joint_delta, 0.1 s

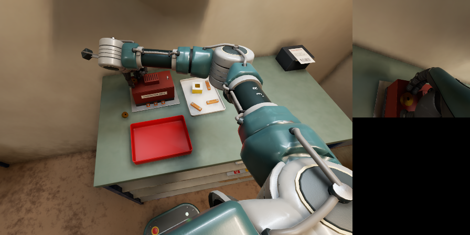R joints 75 26 -82 87 40 -95 96, 634 -77 119, -2 1 -100, 80 -61 -2, 38, tips 15 20 125, 24 73 125, 6 74 126, -10 40 66, -22 39 59. Torso joints 778. Base. Head -24 57. Camera 118 -31 605, 49 -22 -84, -41 -91 0

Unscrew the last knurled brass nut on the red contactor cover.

R492434523418496385632501t500500500i500500500m500500500r500500499l500500500 B500500500
